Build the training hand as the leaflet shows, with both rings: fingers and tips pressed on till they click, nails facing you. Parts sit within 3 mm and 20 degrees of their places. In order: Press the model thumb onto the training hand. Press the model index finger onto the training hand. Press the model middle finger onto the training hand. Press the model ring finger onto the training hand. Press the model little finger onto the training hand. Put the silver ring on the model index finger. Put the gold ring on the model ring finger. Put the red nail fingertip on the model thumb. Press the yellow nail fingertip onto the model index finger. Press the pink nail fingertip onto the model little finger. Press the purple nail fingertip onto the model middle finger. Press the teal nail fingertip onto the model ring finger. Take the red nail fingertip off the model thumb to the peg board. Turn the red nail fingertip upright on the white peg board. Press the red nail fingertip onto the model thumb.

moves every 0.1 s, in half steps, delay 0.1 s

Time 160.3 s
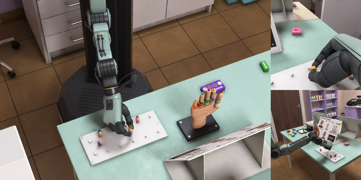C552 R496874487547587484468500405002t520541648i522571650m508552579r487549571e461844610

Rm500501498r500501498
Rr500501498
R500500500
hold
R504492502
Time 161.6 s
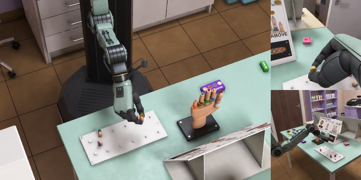C552 R508856490548587487474500403002t520540648i522571649m508553576r487551567e465843605

R577436514502478500500
R579436515502476498500
R581436515500476498500
R583438517500476500500
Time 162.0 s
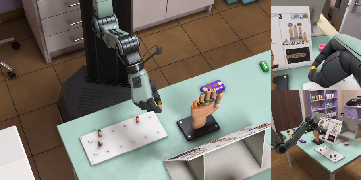C552 R527840494550587496492500400002t520540648i522571649m508553576r487551567e472839594

R585440517500476500500
R583446517502478498500
R581450515502480498500
R575456514500480500500
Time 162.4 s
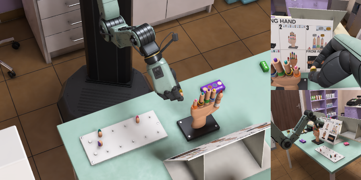C552 R544829498550587504508500400002t520540648i522571649m508553576r487551567e479834587

R571462514500482500500
R567470514500486498500
R563478514500488498500
R557488511500490500500
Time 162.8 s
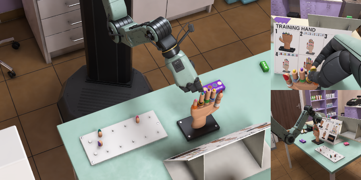C552 R560821502549587511521500402002t520540648i522571649m508553576r487551567e488829580

R549498511
R539510510500498498500
R524524505
R512528503
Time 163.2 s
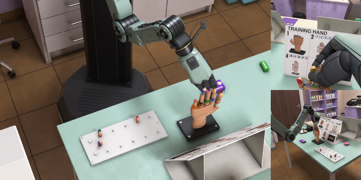C552 R572820504548587513526501403002t520540648i522571649m508553576r487551567e493826579

R502526502
R500518500
hold
hold
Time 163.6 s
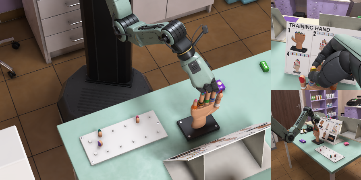C552 R573826505548587514526501403002t520540648i522571649m508553576r487551567e493828582

hold
Rt503515496i502487496m500501499r500501500
R500500502t503515495
R500504502i502486495
R500506500t502515495
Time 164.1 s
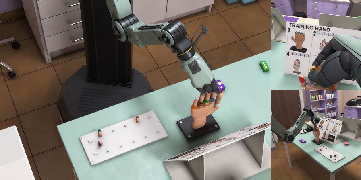C552 R573826505548587513526500403002t521541648i522572650m508554576r487552567e492828582

R500508500i502485495
R500508500
R500508500
R500510500
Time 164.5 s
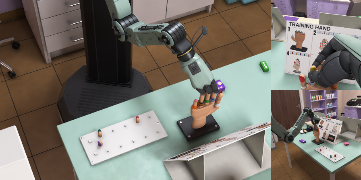C552 R573827505548586513526500403002t521541648i521571650m508554576r487552567e492828583

hold
hold
Rt500514495
hold
Rt500517494i503482494
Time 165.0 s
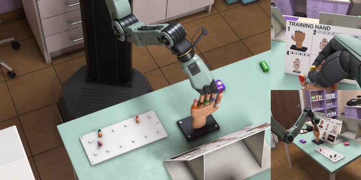C552 R573828505549586513526500403002t522541648i521571650m508554576r487552567e492829583

R500508500t501522492i504478491
R500512500i504477491
R500514500t501523492
R500518500
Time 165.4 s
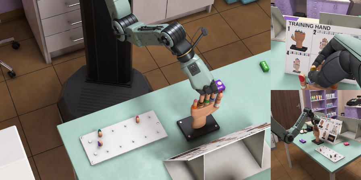C552 R573828505549586513526500403002t521541648i521571649m508554575r487552567e492829583

R502520500
R502522500
R500524500
R502522500
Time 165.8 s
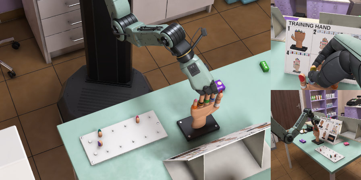C552 R573829505549586513526500403002t522542648i521571650m508554575r487552567e491829584

hold
hold
R502514500
R500508500
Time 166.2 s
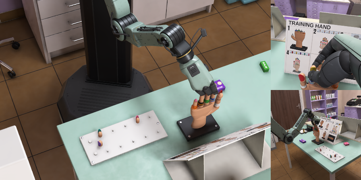C552 R573830505549586513526499403002t522542648i521571649m508554575r487552567e491829584

R500504500
R500502500
R500500500
R500498500
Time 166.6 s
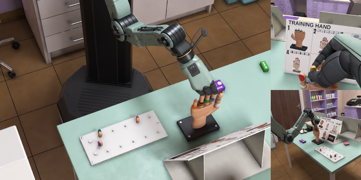C552 R573829505549586513526500403002t521541648i521571650m508554575r487552567e491829584

hold
hold
R500496500t500523492
hold
hold
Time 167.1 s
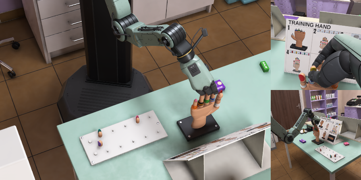C552 R573829505548587513526501403002t520541648i521571650m508554575r487552567e492829583

hold
R500498500498506500500
R498500502498512500500
R498500502500514500500
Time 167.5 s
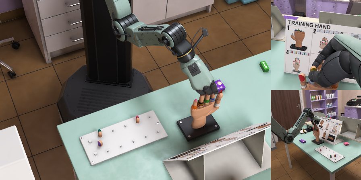C552 R573829505548587512524500403002t520541648i521571650m508554575r487552567e492829584

R500502500500512500500
R498506500500508500500
R498510500
R500512500
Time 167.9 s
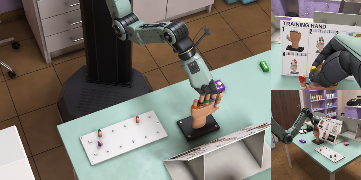C552 R573829505550586508516500401002t519542648i521571650m508554575r487552567e492830586

R500514498
Rt503523492
hold
R500508500
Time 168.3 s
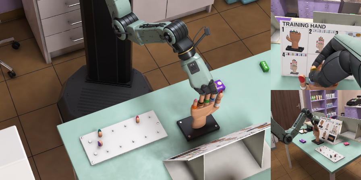C552 R573829505550586507515499401002t519541648i521571650m508554575r487552567e492830586

R500504500
R500502498
hold
hold
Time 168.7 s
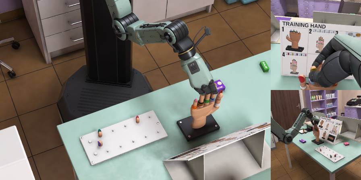C552 R573829505550587508515500401002t519541648i521571650m508554575r487552567e492830586

Rt502512496i502488496
Rt500499500i500499500
Ri500501500
hold
Rt500500499i500501500
Ri500501500
R500502500t500495500i499505500m500500501r500500501
Rt500494501i499507500m500500502r500498505
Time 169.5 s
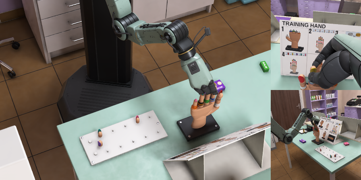C552 R573829505549587508515500401006t519538648i521573650m508554575r487552567e492830586

Ri499505500m500498508r500499506
Rt500498500m500496508r500499506
Rm500499508r500499506
Rm500501505r500498505
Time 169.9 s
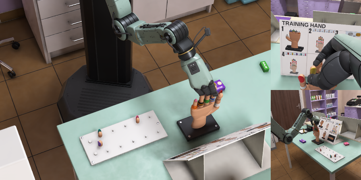C552 R573830505549587508515500401013t519533649i520579650m508552582r487551573e492830586

Rm500502504r500498505
Rm500500503
Rm500500502
R496492500i500499500m500500502
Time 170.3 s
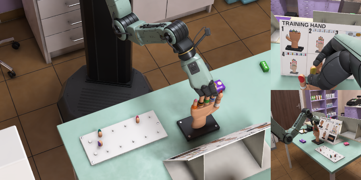C552 R573830505549587508515500401013t519533648i520579650m508552588r487548580e492830586

R488478499t501504499i501495499m499500500r500500499
R476470499t501500500i500499500m500500501r500501500
R462470500t500504499i500497499m500500499r500500499
R446478499500500498500t500506499i500495499m500500496r500500496
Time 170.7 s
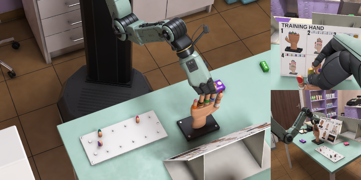C552 R569825505550587507515500401010t520535648i521577650m508552589r487549579e491830584

R434492500t500507499i501493499
R422508502502500496500i501495499m500500496
R414520501502500492500t500494502i499506502m500500503r500500504
R408534501503500490500i499508502m500499504
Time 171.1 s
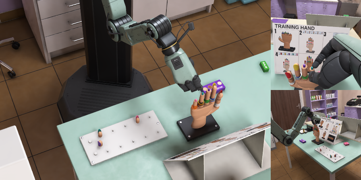C552 R554824505552585508515500401001t520541647i522570648m508552584r487548575e481834587

R408542501503502490500
R406550503503502490500m500501502
R410554505501500490500m500501501
R412558503501502490500
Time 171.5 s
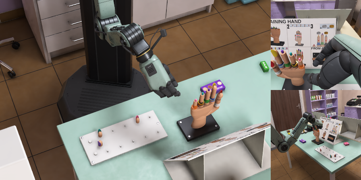C552 R533834505559580508514500401012t520534649i521578651m508552589r487548580e468841598

R414562503503502490500
R416564503503502490500
R420562501502502492500
R428562502500502492500
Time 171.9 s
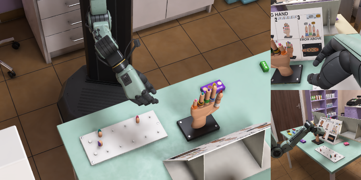C552 R516845506565576508513500401012t520534649i521579651m508552589r487548580e461843607

R434558502500502492500
R440556503502502494500
R448554501500500496500
R456550499500500498500
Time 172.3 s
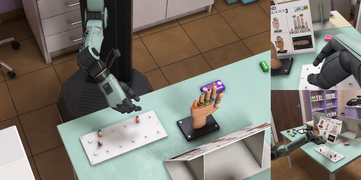C552 R500860507570571508512500401012t520534649i521579651m508552589r487548580e457845615

R464546500
R474544501
R486540499
R494530500
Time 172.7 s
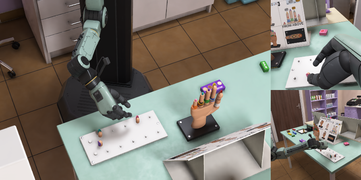C552 R493870506570571509512500401012t520534649i521579651m508552589r487548580e457845616

R498514500
hold
R500498500500500500500
hold
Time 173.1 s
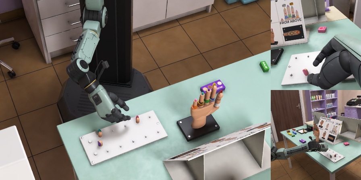C552 R492873506570571509512500401012t520534649i521579651m508552589r487548580e457845616

hold
R512512495
R525522491
R529526492
R529526492
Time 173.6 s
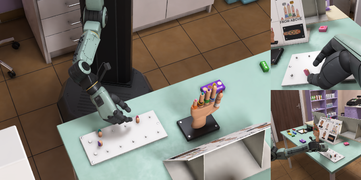C552 R496876505570571509512500401012t520534649i521579651m508552589r487548580e457845615

R524524495
R520520499
R516516501
R514514503
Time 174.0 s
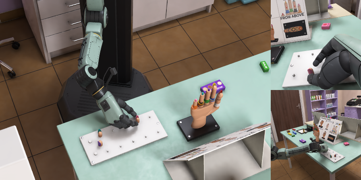C552 R501881504570571509512500401012t520534649i521579651m508552589r487548580e458845615

R508508502
hold
hold
Rt500503500i500497500
Rt500506500i501493500
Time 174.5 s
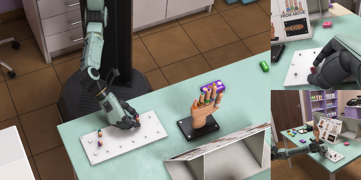C552 R502883505570571509512500401012t520534649i521579651m508552589r487548580e458845615

Rt500506500
Rt500506500i501493500
Rt499505500i500493500
Rt500503500i500495500
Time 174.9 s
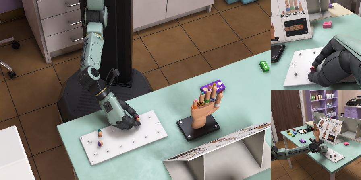C552 R502883505570571509512500401003t520540649i522572651m508552589r487548580e458845615

Rt500505498i500494498m500500499r500500499
Rt501510496i502490496m500500496r500500496
Rt501514495i502487495
R500496500m500500496r500500496
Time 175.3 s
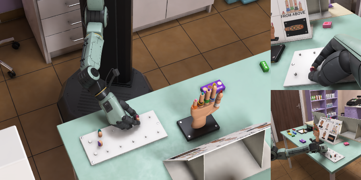C552 R502883505570571509512500401001t519541649i521570651m508553588r487549579e458845615

R500490500t501514496i502487495m500500496r500500497
R500486500t502514496m500500496r500500497
R500482500m500500496r500500497
R500474500i502487496m500500496r500501497
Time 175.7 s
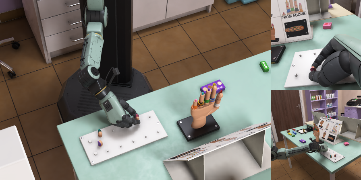C552 R502880505570571509512500401000t519542649i522569650m508553582r487549573e458845615

R500468500
R500470500m500500497r500501497
R500474500m500501497r500501497
R500484500
